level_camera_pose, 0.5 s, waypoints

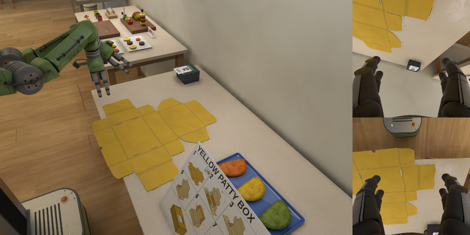R -356 603 946, 0 100 0, -44 0 90, 126, tips 18 -74 147, 18 74 147, -18 74 147, -18 -74 147. L -281 586 1114, 58 77 25, -58 18 79, 126, tips 18 74 147, 18 -74 147, -18 -74 147, -18 74 147. Base. Camera 1618, 0 65 76, 100 0 0
R411651487500600500456500590126t500500500i500500500m500500500r500500500 L430647528558577525442518579126t500500500i500500500m500500500r500500500 B500500500

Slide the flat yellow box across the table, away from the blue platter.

R412651486501600500456501590126 L440643523566571525464500593126
